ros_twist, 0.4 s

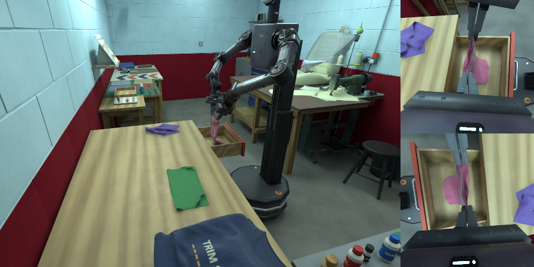R 424 -64 905, 22 30 -93, 97 -3 22, 3. L 422 51 914, 23 -49 -84, -97 -6 -23, 2. Base. Camera 937 1391 1463, -25 -87 -42, -96 28 0

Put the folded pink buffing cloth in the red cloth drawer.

right_twist: {linear: {x: 0.019, y: -0.001, z: -0.017}, angular: {x: -0.02, y: 0.01, z: -0.01}}
right_gripper: {position: 0.000}
left_twist: {linear: {x: 0.019, y: 0.000, z: -0.016}, angular: {x: -0.02, y: 0.03, z: -0.01}}
left_gripper: {position: 0.000}
cmd_vel: {linear: {x: 0.000, y: 0.000}, angular: {z: 0.000}}
